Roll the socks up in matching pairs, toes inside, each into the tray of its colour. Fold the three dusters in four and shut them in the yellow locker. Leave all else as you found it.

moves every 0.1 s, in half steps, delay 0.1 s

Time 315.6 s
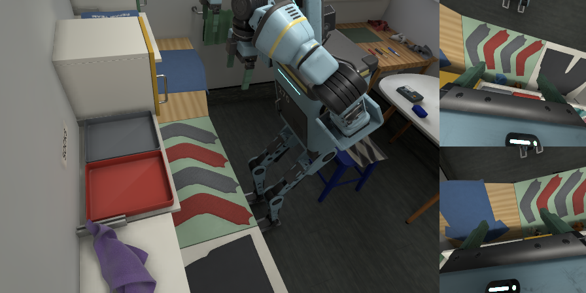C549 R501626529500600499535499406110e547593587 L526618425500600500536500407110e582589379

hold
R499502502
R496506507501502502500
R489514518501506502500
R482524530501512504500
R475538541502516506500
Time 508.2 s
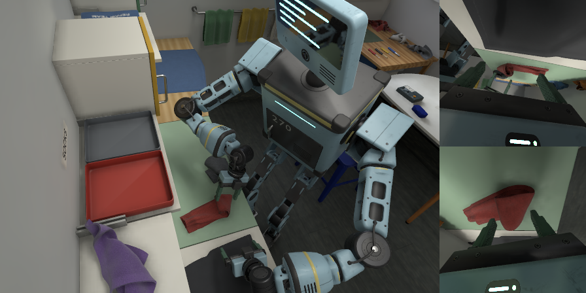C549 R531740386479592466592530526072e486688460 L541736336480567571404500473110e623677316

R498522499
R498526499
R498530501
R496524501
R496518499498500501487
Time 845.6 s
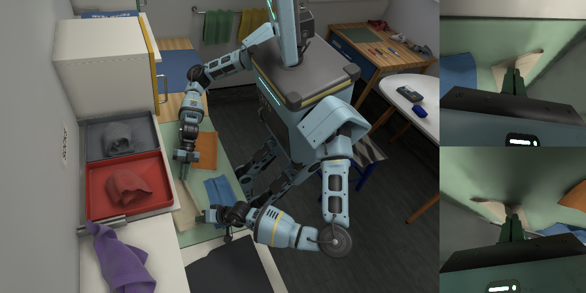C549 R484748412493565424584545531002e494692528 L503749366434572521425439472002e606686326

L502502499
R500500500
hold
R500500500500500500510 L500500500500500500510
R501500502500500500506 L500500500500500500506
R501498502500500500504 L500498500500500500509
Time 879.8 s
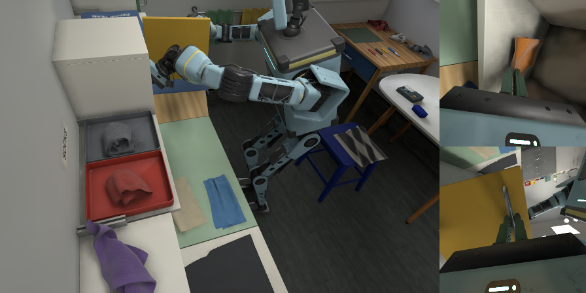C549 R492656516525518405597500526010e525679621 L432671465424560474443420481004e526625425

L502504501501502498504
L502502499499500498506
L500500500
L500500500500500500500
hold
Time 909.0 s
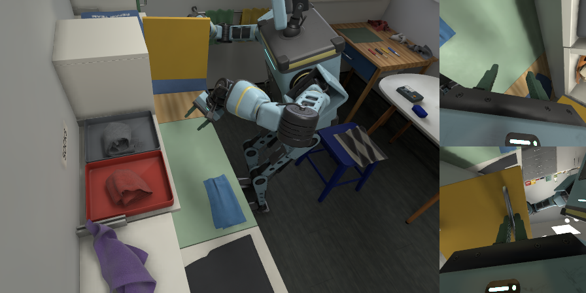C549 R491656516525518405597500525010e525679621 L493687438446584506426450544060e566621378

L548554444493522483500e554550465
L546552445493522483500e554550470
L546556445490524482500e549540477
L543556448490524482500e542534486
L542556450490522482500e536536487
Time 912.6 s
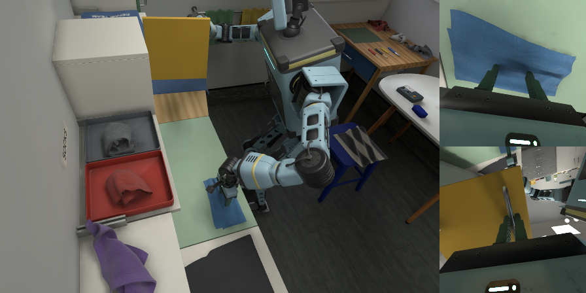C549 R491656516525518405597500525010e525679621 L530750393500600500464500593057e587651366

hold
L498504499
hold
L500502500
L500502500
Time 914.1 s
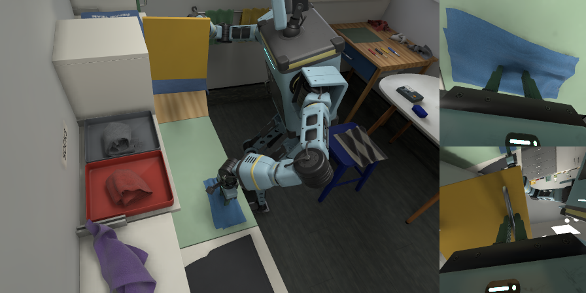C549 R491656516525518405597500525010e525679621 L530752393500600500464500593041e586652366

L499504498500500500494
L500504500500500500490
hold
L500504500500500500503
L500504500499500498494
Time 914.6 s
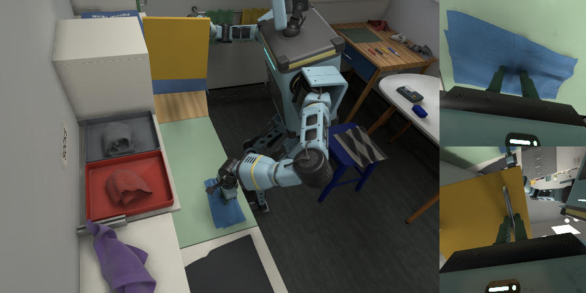C549 R491656516525518405597500525010e525679621 L530753393500600500464500593034e586652366

L502504499499500498490
hold
L501506498500500500503
L501506498500500500494
L501504498500500500490
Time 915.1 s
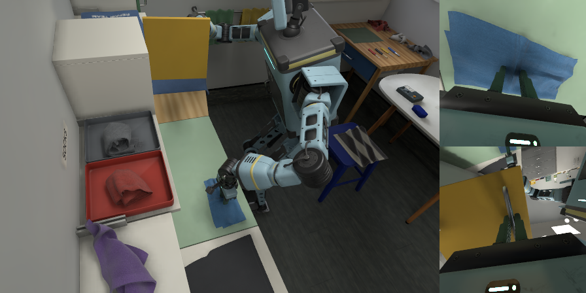C549 R491656516525518405597500525010e525679621 L530753393500600500464500593029e586652366

hold
L500506500500500500503
L500506500499500498493
L502504499501500498490
hold
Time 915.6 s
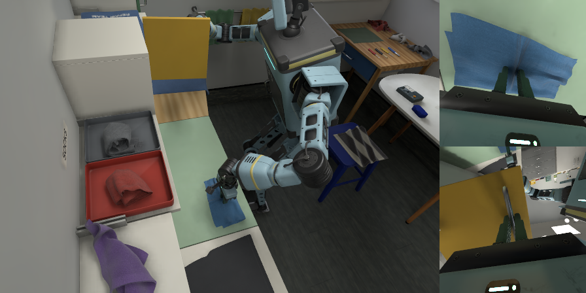C549 R491656516525518405597500525010e525679621 L530753393500600500464500593014e586652366

L501506498500498500503
L501506498500500500495
L502504499500500500492
hold
L500506500499500498504
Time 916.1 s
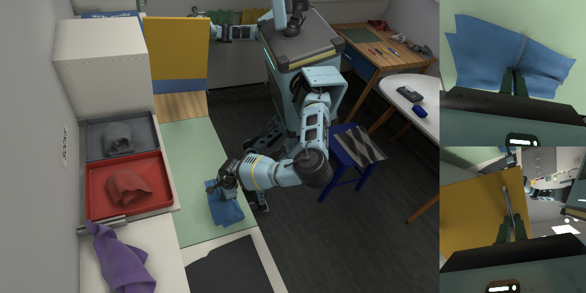C549 R491656516525518405597500525010e525679621 L530753393500600500464500593006e586652366

L502506499499500498495
L501506498500500500500
L501504498
hold
L501506498
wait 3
L501504498499500498510
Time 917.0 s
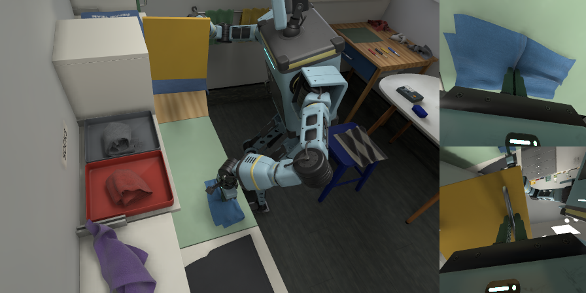C549 R491656516525518405597500525010e525679621 L530753393500600500464500593002e586652366

L501504498499500498507
L499504498500500500500
L500504500
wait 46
L500504500500500500508
hold
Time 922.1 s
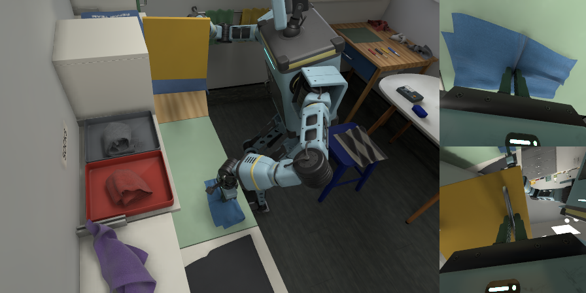C549 R491656516525518405597500525010e525679621 L530753393500600500464500593008e586652366

hold
hold
L502506499500500500508
hold
L501504498
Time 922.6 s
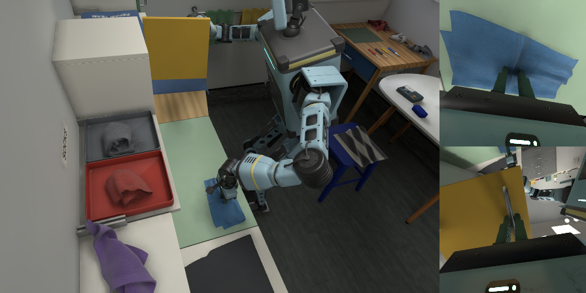C549 R491656516525518405597500525010e525679621 L530753393500600500464500593023e586652366

hold
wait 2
L502492499499500498508
L504482501499500498516
L502482501
L504486501502500499512
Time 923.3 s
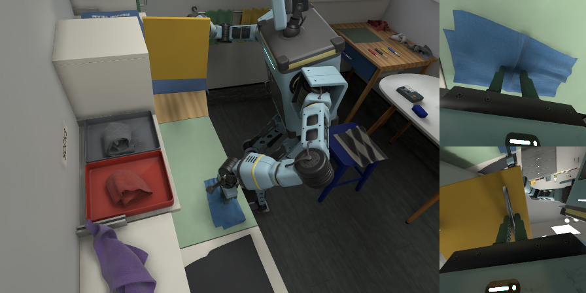C549 R491656516525518405597500525010e525679621 L531751393500600499464501593039e587652366

L504494501
L504498501500500500510
L505502503
L505504503500500500511
L505506503
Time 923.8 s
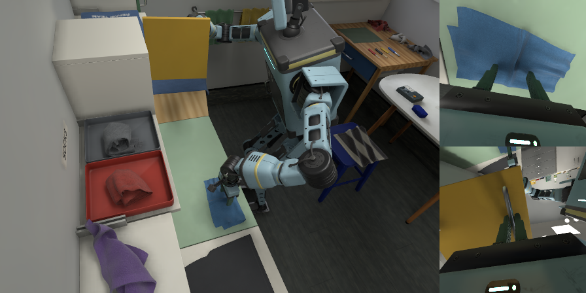C549 R491656516525518405597500525010e525679621 L532749393500600500464500593061e589651366

L504506501
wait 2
L500500500
hold
L500502500
L500504500
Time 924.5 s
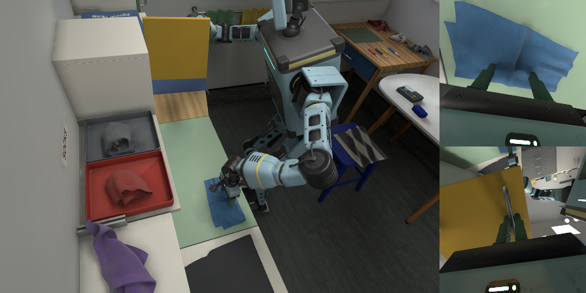C549 R491656516525518405597500525010e525679621 L533750394500600500464500593072e590652366

L500504500
L498504499
L498506499
hold
L500504500
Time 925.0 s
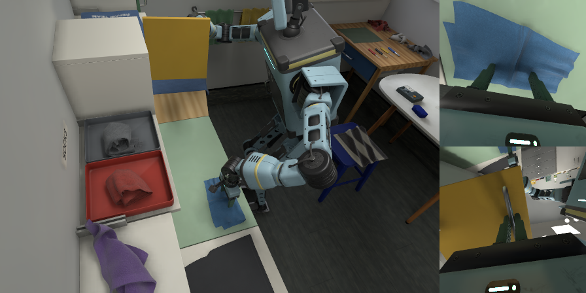C549 R491656516525518405597500525010e525679621 L533751394500600500464500593072e589652366

L500504500
L500506500
L500506500
L500504500500500500494
hold
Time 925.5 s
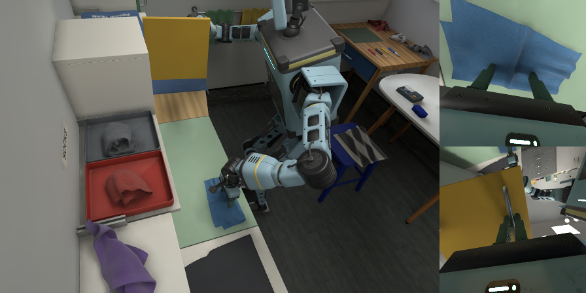C549 R491656516525518405597500525010e525679621 L533752394500600500464500593072e589652366

L498500501500500500494
hold
L499502498
L499504498
L500506500
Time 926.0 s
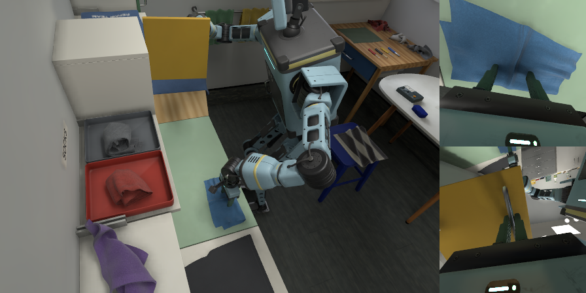C549 R491656516525518405597500525010e525679621 L533752394500600500464500593060e589652366

hold
L500504500
L500506500
L500506500
hold
hold
L500508500
hold
L500506500
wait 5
L500508500
hold
L500506500
hold
hold
hold
L500508500
hold
hold
L500506500
hold
hold
hold
L500508500
hold
hold
L500506500
hold
hold
L500508500
hold
hold
L500506500
hold
hold
L500508500
hold
hold
L500506500
hold
hold
L500508500499500498490
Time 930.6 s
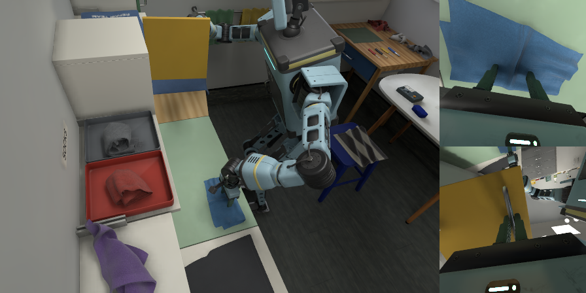C549 R491656516525518405597500525010e525679621 L533753394500600500464500593060e588653366

L500508500499500498490
hold
L501508498500500500504
L501506498500500500496
L501508498500500500490
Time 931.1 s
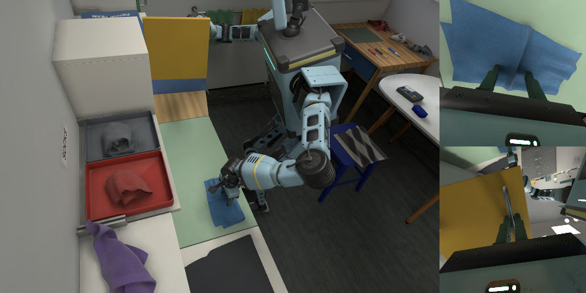C549 R491656516525518405597500525010e525679621 L533753394500600500464500593051e588653366

hold
L501508498499500498504
L501508498499500498497
hold
hold
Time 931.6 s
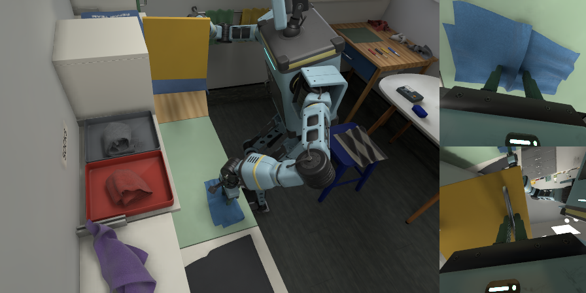C549 R491656516525518405597500525010e525679621 L533753394500600500464500593044e588653366

hold
L501506498500500500490
L501508498500500500490
L502508499499500498504
hold
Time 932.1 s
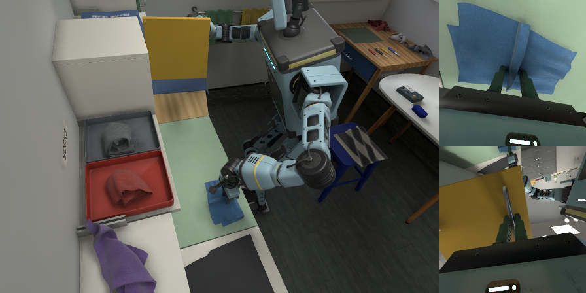C549 R491656516525518405597500525010e525679621 L533753394500600500464500593035e588653366

L502508499500498500490
L502508499500498500490
hold
L503508497499500498504
hold
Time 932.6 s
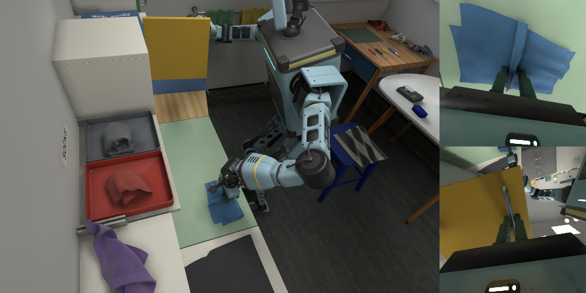C549 R491656516525518405597500525010e525679621 L533753394500600500464500593029e588653366

hold
L502508499502500499490
L502508499502500499490
L503508497499500498497
L502508499499500498504
L502508499499500498495
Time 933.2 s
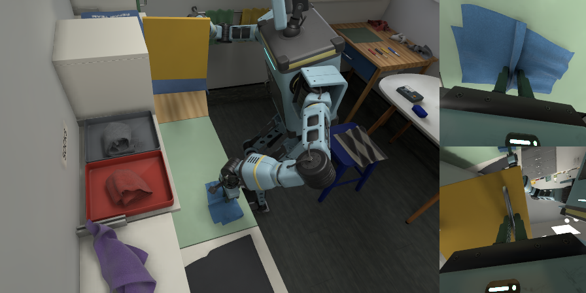C549 R491656516525518405597500525010e525679621 L533753394500600500464500593021e588653366

L502508499500500500490
L502508499500500500496
L503508497500500500503
L502508499499500498494
L502508499499500498491
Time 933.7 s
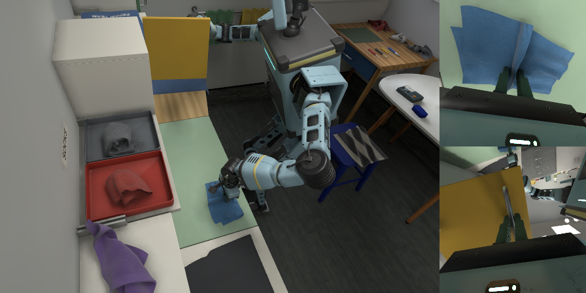C549 R491656516525518405597500525010e525679621 L533753394500600500464500593018e588653366

hold
L503508497502500499504
L503508497502500499497
L503508497499500498500
L502508499499500498494
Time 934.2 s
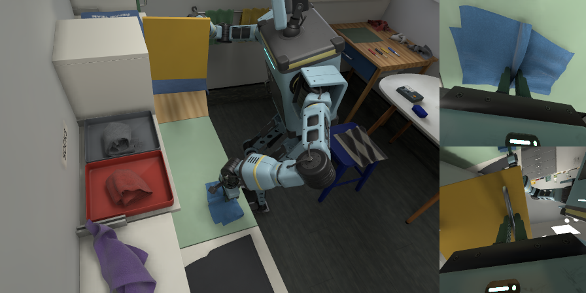C549 R491656516525518405597500525010e525679621 L533753394500600500464500593012e588653366

L502508499499500498494
L502508499500500500494
L502508499500500500504
L502508499500500500495
hold
